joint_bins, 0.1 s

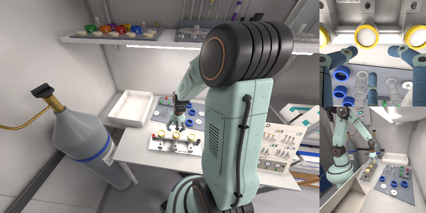R joints 19 16 128 3 32 -45, 353 -122 134, 1 0 -100, 92 40 1, 60, tips 0 -38 147, 33 19 147, -33 19 146. Torso joints 318. Base. Camera 39 171 724, 63 -35 -69, -48 -87 0

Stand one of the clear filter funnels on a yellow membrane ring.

127 138 109 127 136 130 108 128 128 128 128 128 128 128 128 128 128 128 128 128
